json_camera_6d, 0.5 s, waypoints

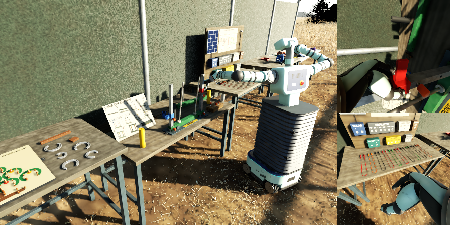R 1228 -521 2226, -55 83 8, -1 -10 99, 30, tips 13 10 105, 13 69 106, 5 36 62. L 320 -221 1983, -47 88 -12, 71 29 -65, 30, tips 13 -16 104, 20 -59 105, 5 -59 105. Base. Camera 883, -2 -91 -41
{"right": {"position": [1.228, -0.521, 2.226], "rotation": [-0.837, -0.543, -0.065, -0.013, -0.100, 0.995], "gripper": 0.030, "thumb": [0.013, 0.010, 0.105], "index": [0.013, 0.069, 0.106], "middle": [0.005, 0.036, 0.062]}, "left": {"position": [0.320, -0.221, 1.983], "rotation": [0.531, 0.384, 0.755, 0.707, 0.289, -0.645], "gripper": 0.030, "thumb": [0.013, -0.016, 0.104], "index": [0.020, -0.059, 0.105], "middle": [0.005, -0.059, 0.105]}, "base": [0.000, 0.000, 0.000]}

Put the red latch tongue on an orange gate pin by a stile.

{"right": {"position": [1.228, -0.521, 2.226], "rotation": [-0.837, -0.543, -0.066, -0.013, -0.101, 0.995], "gripper": 0.030, "thumb": [0.013, 0.010, 0.105], "index": [0.013, 0.069, 0.106], "middle": [0.005, 0.036, 0.062]}, "left": {"position": [0.320, -0.203, 1.991], "rotation": [0.534, 0.381, 0.755, 0.706, 0.291, -0.646], "gripper": 0.015, "thumb": [0.014, -0.032, 0.101], "index": [0.019, -0.051, 0.103], "middle": [0.005, -0.052, 0.103]}, "base": [0.000, 0.000, 0.000]}
